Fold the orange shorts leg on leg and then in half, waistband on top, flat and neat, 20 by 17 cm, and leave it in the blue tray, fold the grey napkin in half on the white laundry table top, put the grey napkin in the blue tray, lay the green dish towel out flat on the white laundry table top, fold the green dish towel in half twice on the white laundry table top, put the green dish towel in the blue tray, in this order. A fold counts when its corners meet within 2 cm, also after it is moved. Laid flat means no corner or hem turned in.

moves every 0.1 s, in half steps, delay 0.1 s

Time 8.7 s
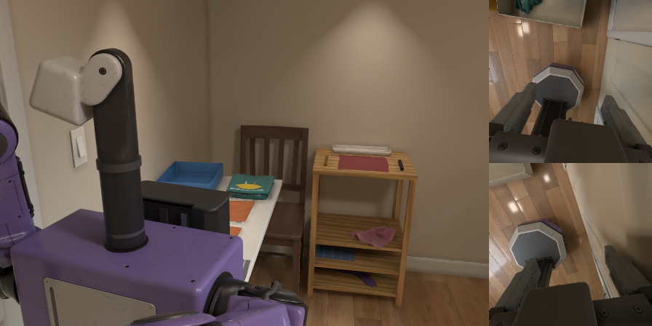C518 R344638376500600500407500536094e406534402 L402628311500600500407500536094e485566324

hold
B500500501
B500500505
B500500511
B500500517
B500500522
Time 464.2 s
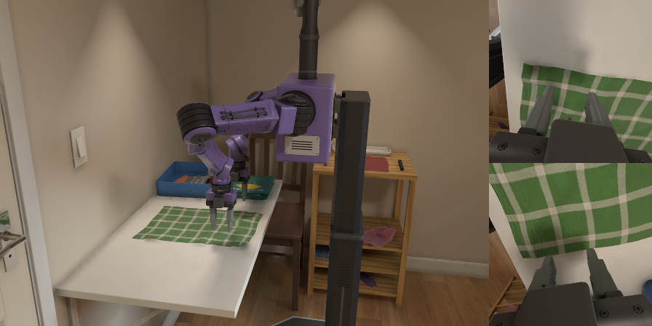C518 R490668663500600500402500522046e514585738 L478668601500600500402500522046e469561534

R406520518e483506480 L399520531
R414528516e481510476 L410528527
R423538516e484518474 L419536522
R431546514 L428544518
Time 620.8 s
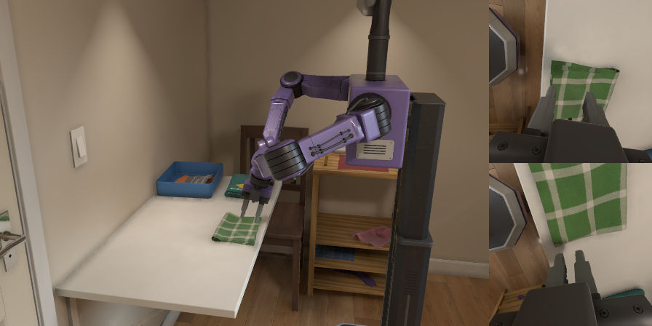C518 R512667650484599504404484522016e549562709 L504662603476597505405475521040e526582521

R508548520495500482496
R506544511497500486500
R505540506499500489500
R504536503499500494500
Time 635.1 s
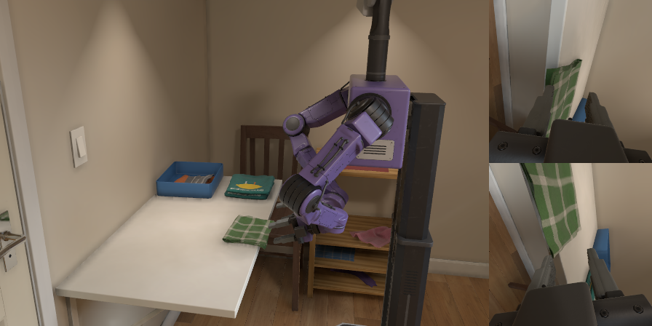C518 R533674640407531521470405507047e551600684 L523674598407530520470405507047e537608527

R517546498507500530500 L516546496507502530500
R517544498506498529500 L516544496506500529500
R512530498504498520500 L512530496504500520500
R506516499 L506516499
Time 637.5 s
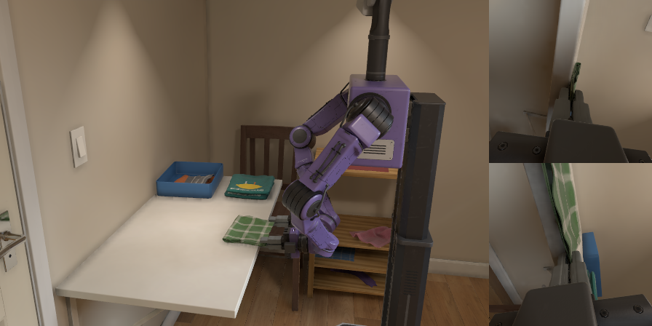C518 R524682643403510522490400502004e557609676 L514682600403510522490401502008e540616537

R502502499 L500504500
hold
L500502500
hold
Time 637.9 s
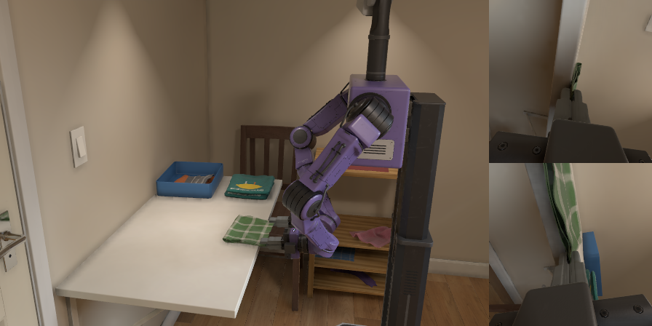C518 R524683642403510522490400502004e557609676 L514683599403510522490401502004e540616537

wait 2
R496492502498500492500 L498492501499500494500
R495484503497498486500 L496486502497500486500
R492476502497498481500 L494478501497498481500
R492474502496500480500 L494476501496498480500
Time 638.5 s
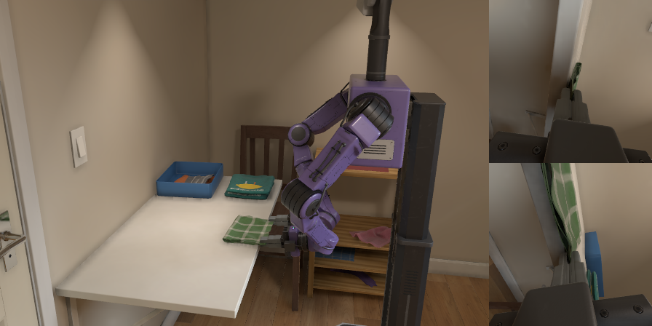C518 R523681643403515521485401503004e556607676 L514681600404515522485401503004e539615536

R491472500494500476500 L492472502494500476500
R490468503492500472500 L490468503494500471500
R488466504493500470500 L488464504493500470500
R488464502492500468500 L488462502492500468500
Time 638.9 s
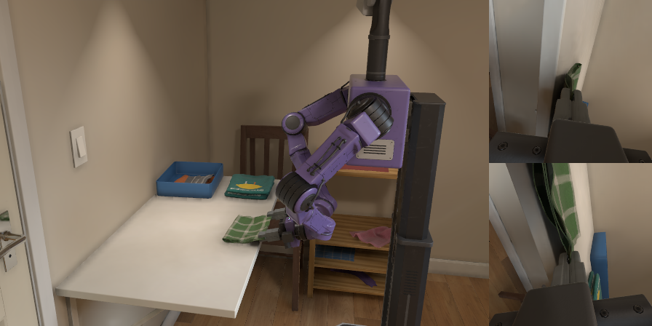C518 R522676643407529520471404507004e549597678 L512677600407530520471404506004e535608531

R488464502494500467500e470412520 L486464503492500468500
R488462502494500467500 L486464503494500467500
R485460506492502463500 L484460504492500463500
R481456508491502462500 L482454505491500462500
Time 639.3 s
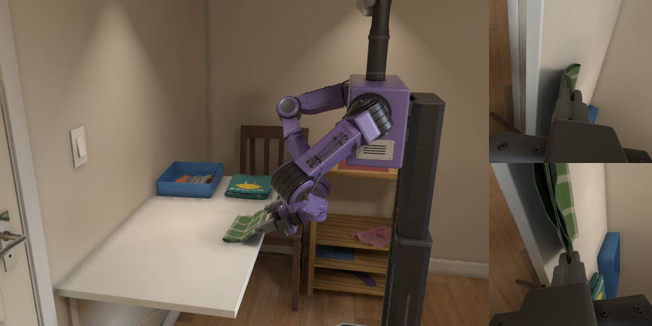C518 R520670643414547519454412510004e544582681 L510670600414547519454412510004e531599526

R479452507491500457500 L480452506491500457500e490442464
R479452507491500457500 L479452507491500457500e494446467
R479450507491500457500 L479452507491500457500
R480452506489500458500 L479450507491500457500
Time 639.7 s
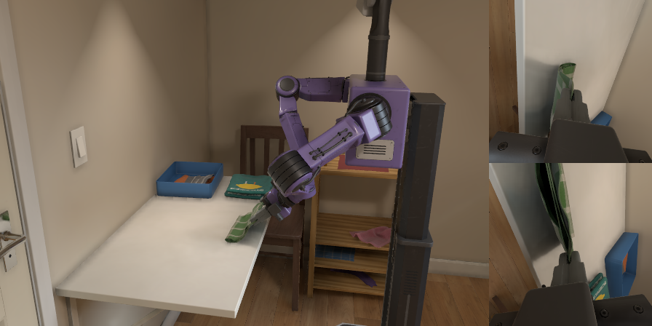C518 R516662645428568516434426515004e542563688 L506662601428568516434426515004e529590520

R479450507490500460500 L480452508490498460500
R478450509491498462500 L481452510491498462500
R476450510492498463500 L481452510492498463500
R474450511493498465500e530448543 L481452510492498463500
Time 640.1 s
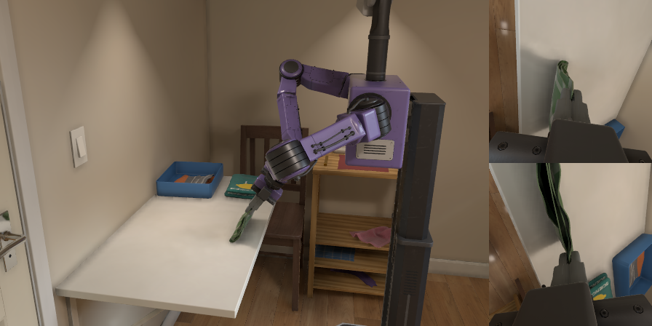C518 R513654646446583512419444518004e546548696 L503654603445583511419444518004e527581518

R474452511493498465500 L481450510492498463500
R476452510493498465500 L481452510493498465500
R476452515492496468500 L482452514494496467500
R476454519494496471500 L485454519496496471500
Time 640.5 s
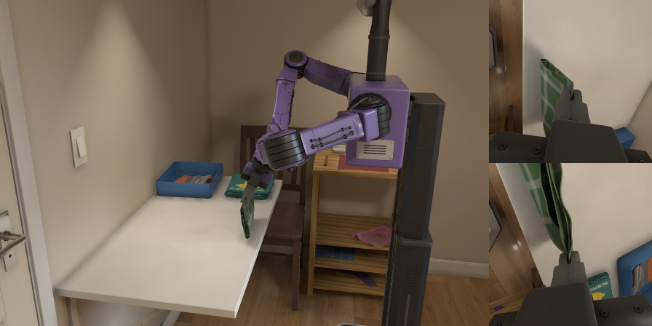C518 R508645648463593508409463519004e551540703 L499646605463593507409462519004e525575519

R477456521494494476500 L486456521496494475500
R477458521495494478500 L488460520495494478500
R485472515 L491470514496496484500
R493484508
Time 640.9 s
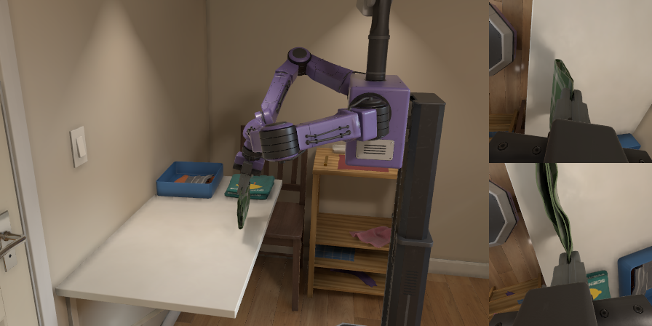C518 R505639651475597504405475517004e554538708 L497639608475597504405475517004e522571524

R499496503
R500498500501500497500
L502500499
hold
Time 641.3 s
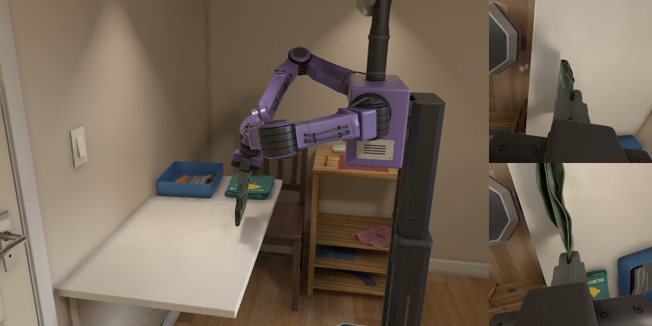C518 R504637652479598503404479517004e555537709 L496637608479598503404479516004e521570525

hold
hold
hold
hold
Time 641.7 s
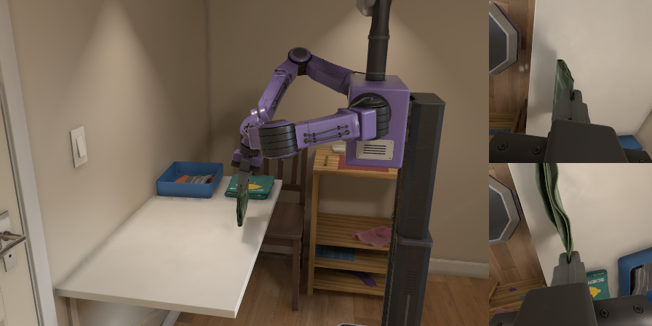C518 R504637652479598503404479517004e555538709 L496637609479598503404479516004e521570525

hold
hold
hold
hold
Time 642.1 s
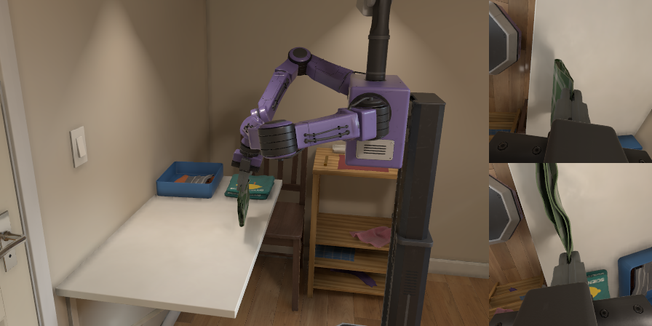C518 R504637652479598503404479517004e555538709 L497637609479598503404479516004e521570525

hold
hold
hold
hold
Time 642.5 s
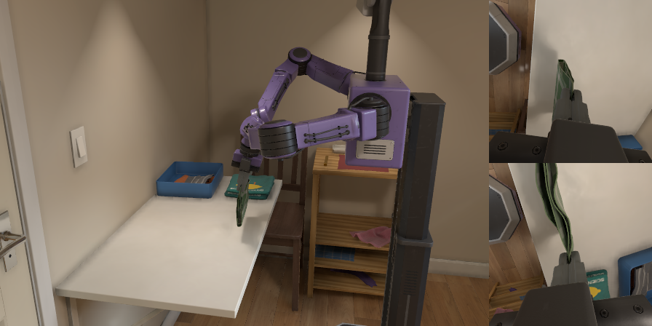C518 R504637652479598503404479517004e555538709 L497637609479598503404479516004e521570525

hold
R487504514 L484504513501500497500
R473506526499502498500 L469506527501502497500e489512531
R461510538498504496500 L455508539500504496500
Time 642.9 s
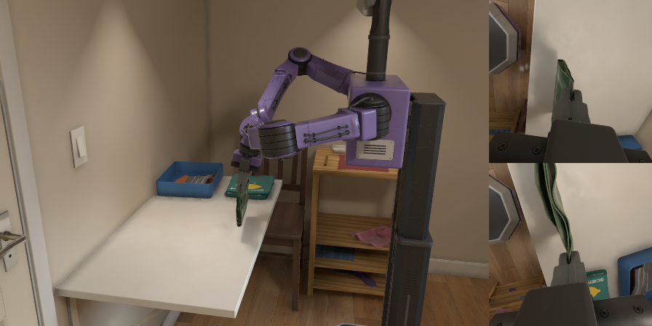C518 R503637653479598504404479517004e555538709 L495637609480598503404479516004e521570526

R456510541e499526516 L453510543
R456510541500504496500e499528514 L450510542500504496500
R460510539500504496500 L453510540500504496500
R462512536 L455512535
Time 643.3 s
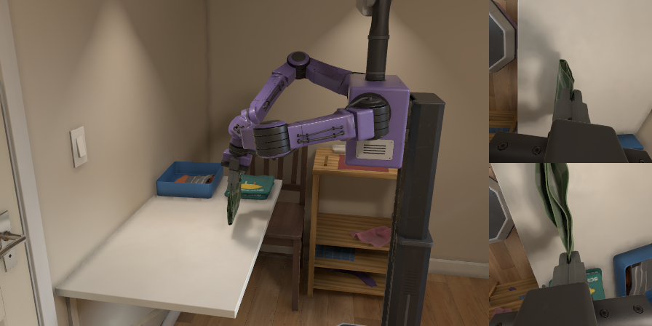C518 R496639660482598503404482519004e555542711 L487639617482598503403482519004e518572533

R462516531 L458516531500504500500
R463520529500502500500 L461520529
R462522527 L461520529
R463522529 L461520529
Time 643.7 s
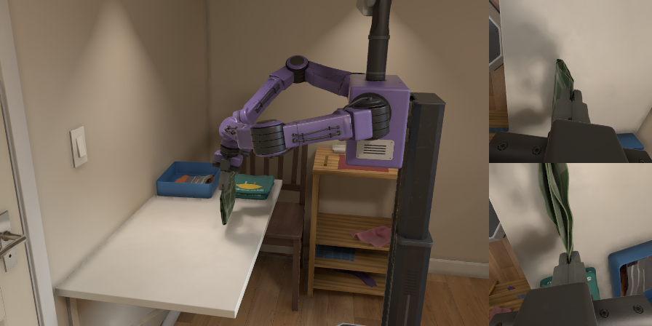C518 R489642665483598503404483520004e554546712 L480642622483598503404483521004e516573541

R465520528501502502500 L462520527500502500500
R478520518500502504500 L475522518502502504500
R493520508502502508500 L491522509502502508500
R503520501503502510500 L503522501504500512500
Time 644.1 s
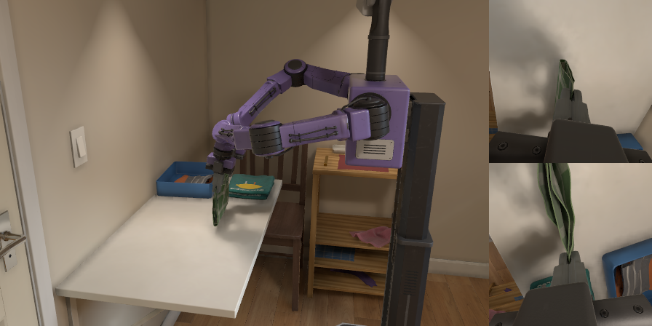C518 R484645669482598504404482521004e552549711 L474646626482598504404482521004e516575548

R510520497504500512500e502502504 L510520497502500512500
R518526495505500518500e503500505 L518526495504500516500
R527534495505500522500 L526532493505500522500
R533538494505500527500 L532536492505500527500
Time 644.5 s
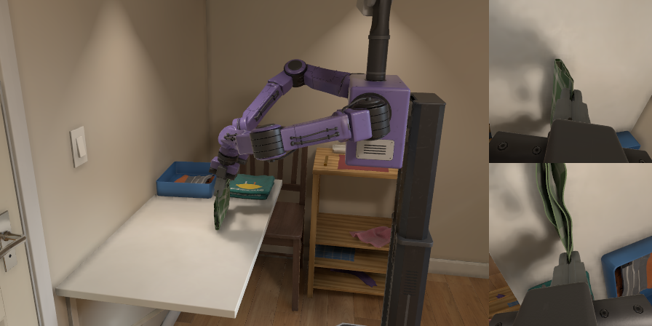C518 R486650669474596506406473521004e552550711 L476650626474596505406473521004e516577546

R537536492506500529500 L537536492506500529500
R538536491506500529500 L537536492506500529500
R537534492506500529500 L537536492506500529500e511528478
R534534491505500527500 L535534493506500529500
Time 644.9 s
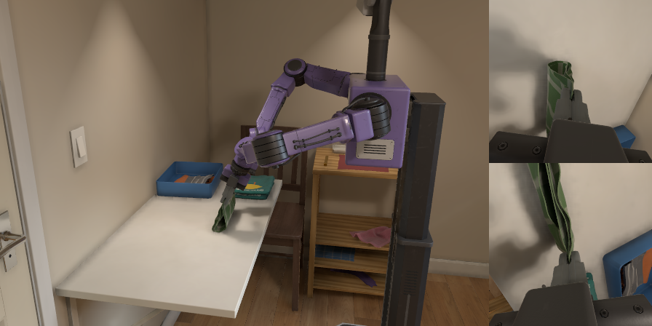C518 R492656668458590510412457520004e552549711 L482656625458591509412457520004e518581541

R532534492505500527500 L535534493505500527500
R532534492505500527500 L533534494507500526500
R534534491506500529500 L534534491507500526500
R532532492505500527500 L532532492507500526500
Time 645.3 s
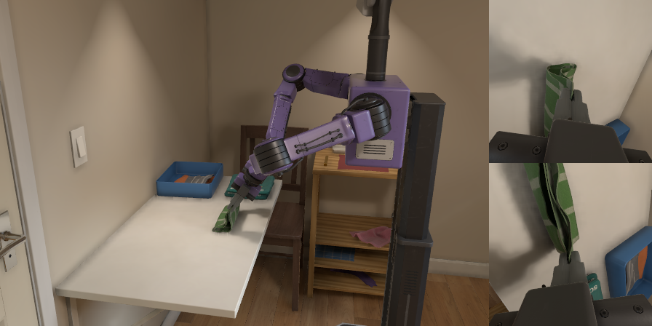C518 R497662667445583512419444518004e552554712 L488662623445583512419444518004e520585539

R532532492506500524500 L532532492506500524500
R530532493505500522500 L531532495505500522500
R532534492505500522500 L531534495505500522500
R530534493505500522500 L530534493505500522500
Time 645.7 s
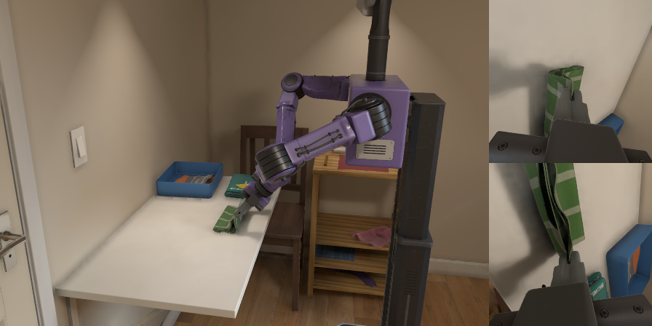C518 R503667665434574515428432516004e551563712 L493667622434574514428432516004e521589539

R530532493504500520500e503566494 L530532493505500522500
R527528495505500518500 L526530493503500519500
R524526494503500514500 L524526494503500514500
R520524496502500512500 L520524496501500511500e511526508
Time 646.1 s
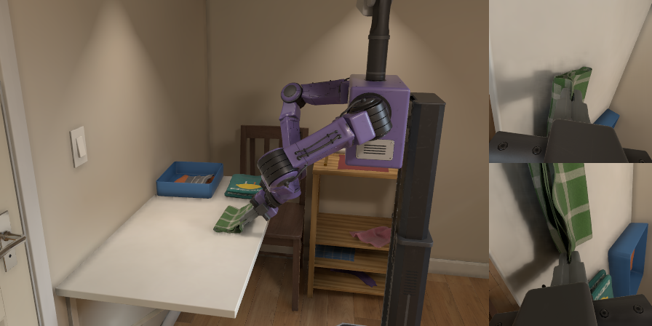C518 R508673664426565517436424514004e551573711 L498673621426565516437424514004e523594541

R519524497501500511500 L520524496503500510500
R519524497503500510500 L520524494503500510500
R519522497503500510500 L518522495503500510500
R514514497 L512514498
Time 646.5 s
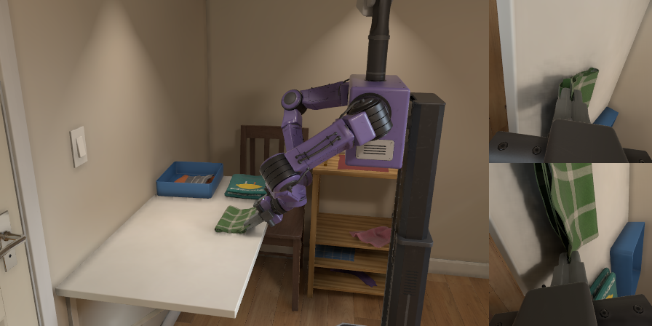C518 R511677663422560517441420513004e552580710 L501677620422560517441420513004e524598543

R508508498
hold
hold
hold
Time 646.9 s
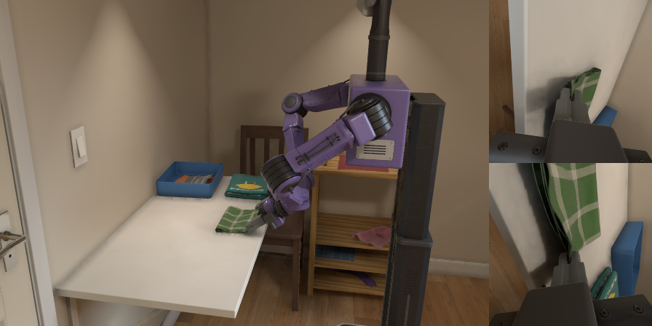C518 R512678663421558518443419513004e552583709 L503678620421559518443419512004e525600544

hold
R498498501500500500510
R496496502500500500514
R494494501
R494494501
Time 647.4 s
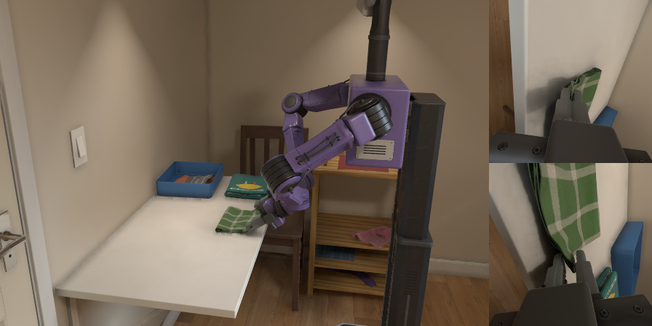C518 R512678663421559518443419513018e552583709 L503678620421559517443419513004e525600544

R504496498499500498500
R514498497500500496500
R522498495499500494500
R524498494499500494504
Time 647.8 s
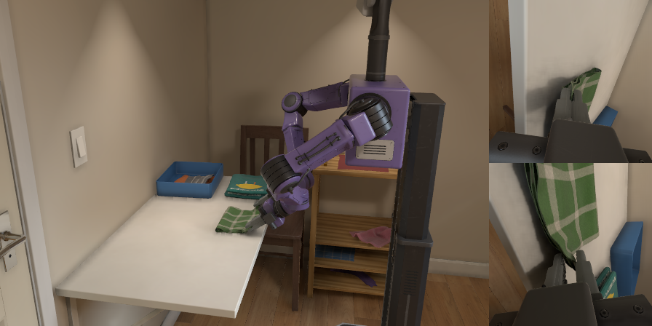C518 R512677663421559518442420513018e552582709 L502678620421559517443419512004e525600544

R524496494497500490500
R524494494496500484500
R523492497495500478500
R520490496496500475500
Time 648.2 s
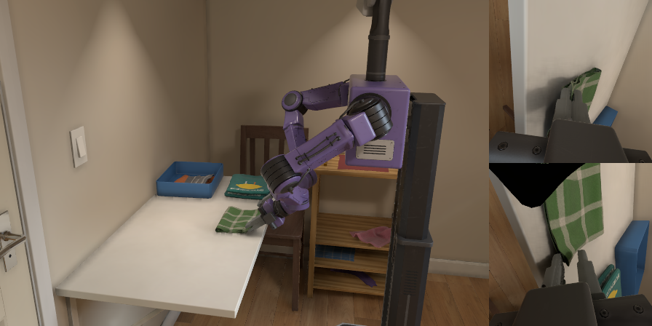C518 R516677662425564517438423514022e552581710 L503678620421559517443419512004e525600544

R511482499495500469500
R502470499491500462503
R492460502490500455500
R488456502489500454496e507412517
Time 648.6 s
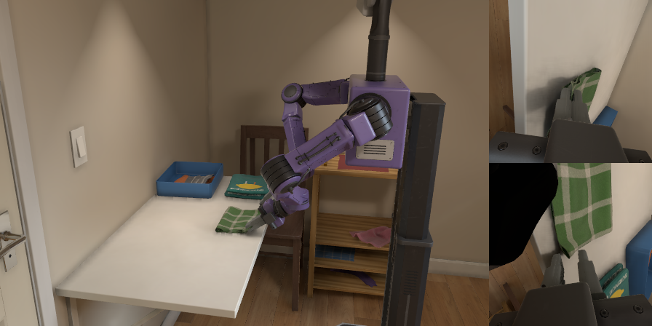C518 R519674662437576514425435516025e552572712 L503678620421559517443419512004e525600544

R473462501489500454500e505424506
R459470499489500454496e500434496
R445476499489500454500e494446480
R438474499489500454497e491466478
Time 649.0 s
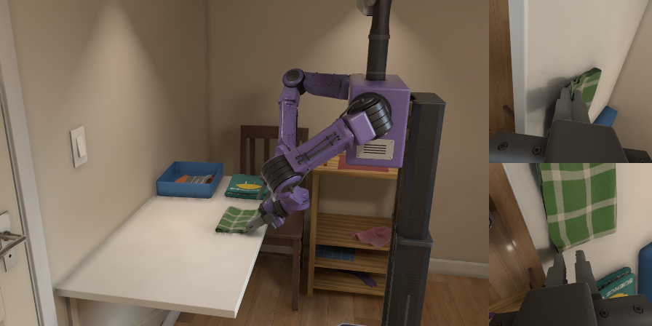C518 R515668662460591510411459520017e553558714 L503678620421559517443419513004e525600544

R438474499489500454500e489490479
R440474493488500456497e488510481
R451488471490500464500e478530466
R460498446493500474500
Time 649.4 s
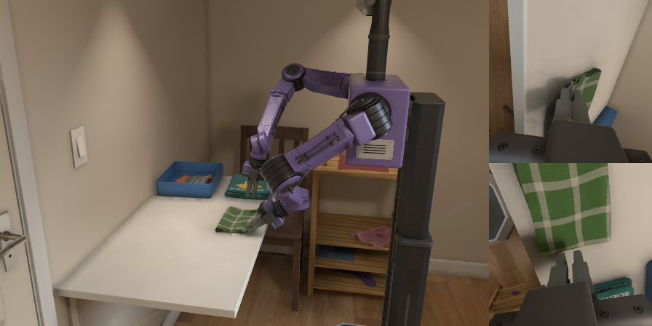C518 R504664662486599504403485522011e551554710 L502678620421559518443419512004e525600544

R466508427495500482500
R466512423497500486496
R465512421496500488500
R466512423496500488500 L500500500
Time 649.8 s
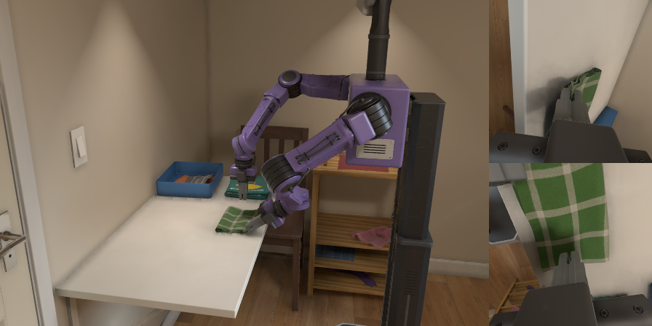C518 R498664652499600501402499522004e546560701 L502678620421559517443419512004e525600544

R471516420e481548426
R479520416498500496495e485548424
R484522414
R486522413500500500500
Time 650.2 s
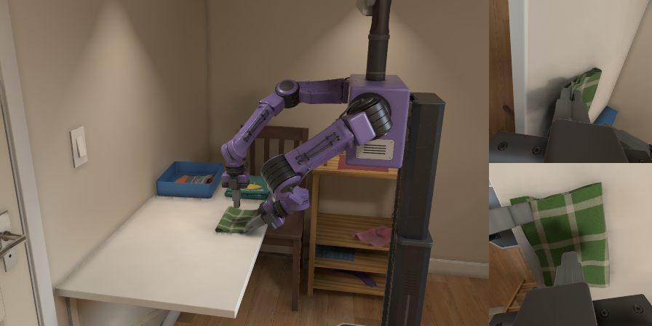C518 R493666640505600499403505522000e542568688 L503679620421559517443419513004e525600544

R486524413
R486524417
R490516442
hold
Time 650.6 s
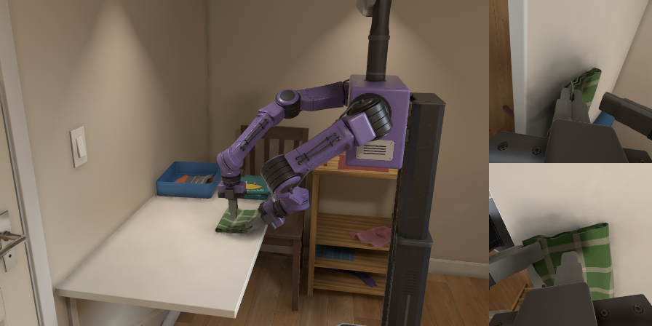C518 R490671624506600499403506522000e542575673 L502678620421559517443419512004e525600544

R498502492
hold
hold
hold
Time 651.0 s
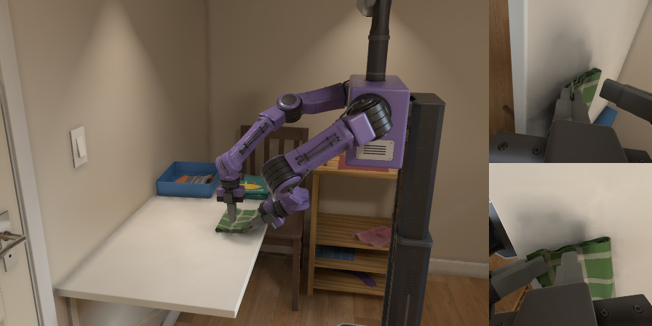C518 R489672620505600499403505522000e543577669 L503678620421559518443419513004e525600544

R503514494
R505528488
R509540482
R508542480
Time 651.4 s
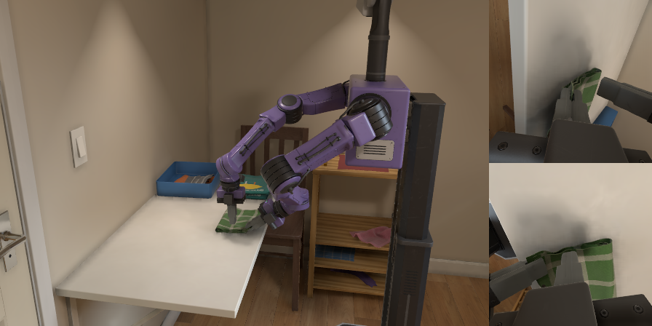C518 R490674619505600499403505522000e543579668 L503678620421559517443419512004e525600544

R506540486
R505534493
R502526499
R500518500
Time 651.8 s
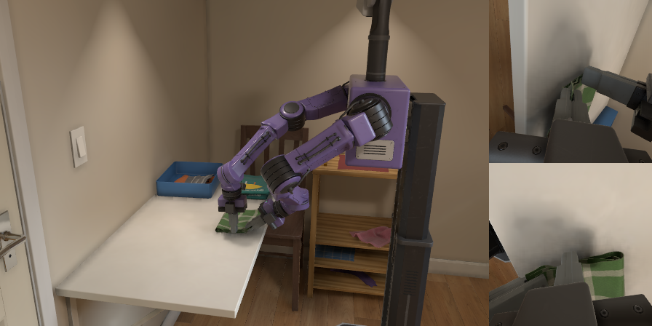C518 R491681617505600499403505522000e545584663 L502678620421559517443419512004e525600544

hold
R500506500
hold
hold
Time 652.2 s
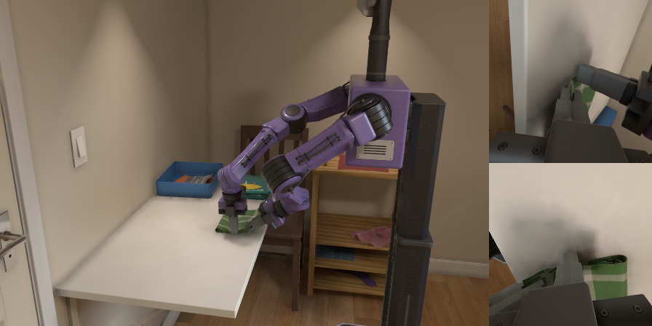C518 R491682617505600499403505522000e546586661 L503678620421559517443419512004e525600544

L498498501500500500510
L496496500500500500512
L494494501
L496494500
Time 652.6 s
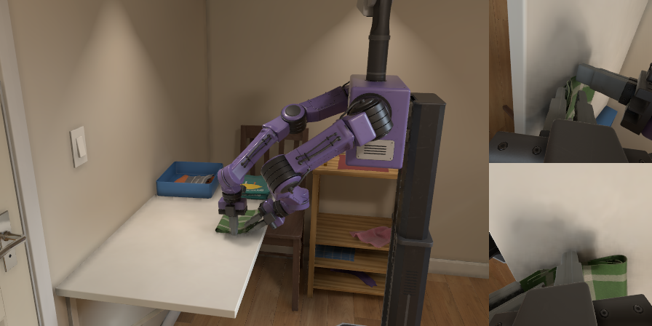C518 R491682617505600499403505522000e546586661 L502678620421559518443419512016e525600544

L500494500
L508496498
L512496496
L514498497
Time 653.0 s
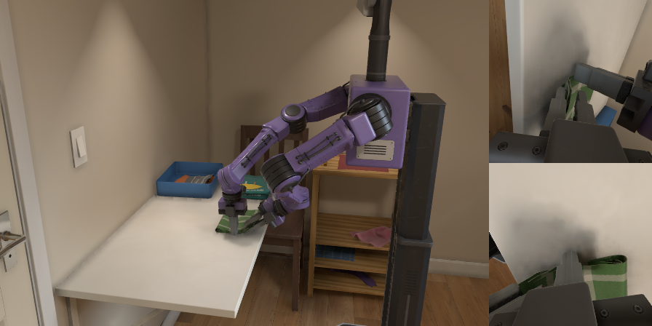C518 R491682617505600499403505522000e546586661 L503677620421559517443419512016e525599543

L512498498
L512498498
hold
hold
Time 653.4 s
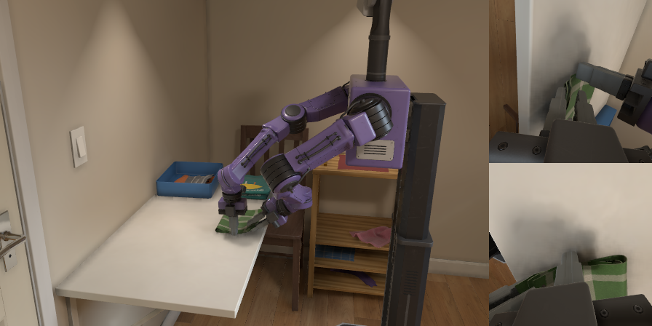C518 R491682617505600499403505522000e546586661 L505677620421559518443419512016e525599543

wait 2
L502500499
L504500498
L506500499
L506500499
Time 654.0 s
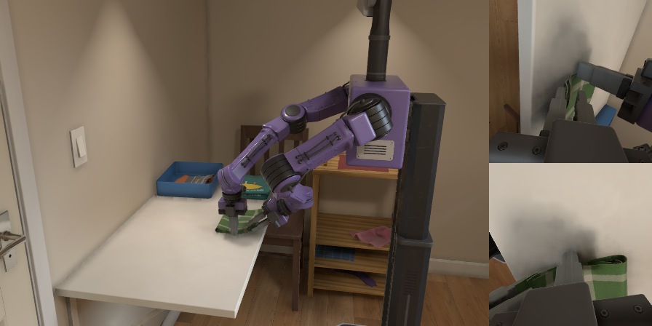C518 R491682617505600499403505522000e546586661 L506676619421559518443419512016e525599543

hold
hold
hold
hold
hold
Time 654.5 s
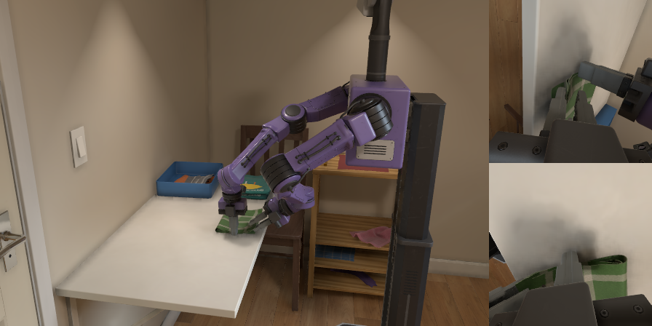C518 R491682617505600499403505522000e546586661 L507676619421559517443419512016e525599543

L494502501
L490504503
L486506503
L486508503
L488512504
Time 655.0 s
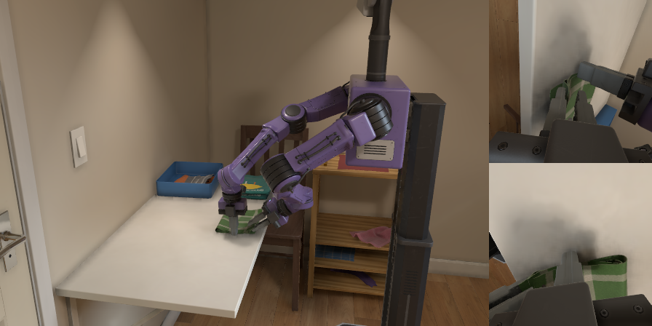C518 R491682617505600499403505522000e546586661 L505677620421558517443419512016e525599544

L493516504
L496516502
L498516501
hold
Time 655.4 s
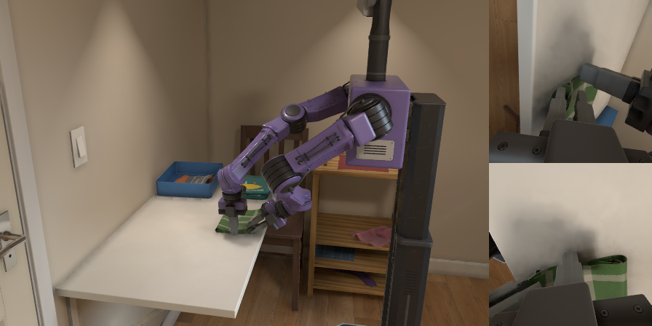C518 R491682617505600499403505522000e546586661 L504679620421559517443419512016e525600544

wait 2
L501506497
L504506498
L505506497
L507506496
